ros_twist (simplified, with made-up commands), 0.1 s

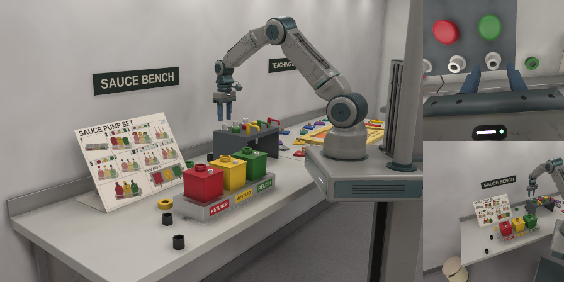R 472 -418 212, 0 0 -100, 65 76 0, 46. Base. Camera 508 1374 564, 1 -97 -25, -100 -1 -1

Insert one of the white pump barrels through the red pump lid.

twist: {linear: {x: -0.005, y: 0.000, z: -0.094}, angular: {x: 0.00, y: 0.00, z: 0.00}}
gripper: {position: 0.046}
cmd_vel: {linear: {x: 0.000, y: 0.000}, angular: {z: 0.00}}
